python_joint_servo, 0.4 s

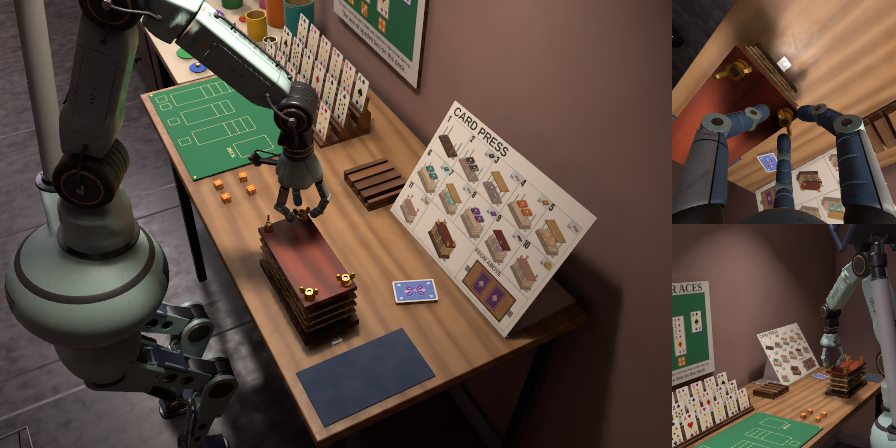R joints 29 5 119 7 48 -53, 326 -185 146, 0 1 -100, 94 33 0, 37, tips 0 -27 147, 22 13 147, -23 13 147. Torso joints 228. Base. Camera -50 -1092 1079, 32 63 -71, 89 -45 0
arm.servo_j([0.512, 0.095, 2.072, 0.117, 0.835, -0.926])
arm.gripper.move(0.037)
arm.move_thumb(0.000, -0.027, 0.147)
arm.move_index(0.022, 0.013, 0.147)
arm.move_middle(-0.023, 0.013, 0.147)
torso.move(0.228)
base.move(0.000, 0.000, 0.000)

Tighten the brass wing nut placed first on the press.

arm.servo_j([0.511, 0.097, 2.073, 0.115, 0.832, -0.994])
arm.gripper.move(0.026)
arm.move_thumb(0.000, -0.021, 0.147)
arm.move_index(0.018, 0.010, 0.147)
arm.move_middle(-0.018, 0.010, 0.147)
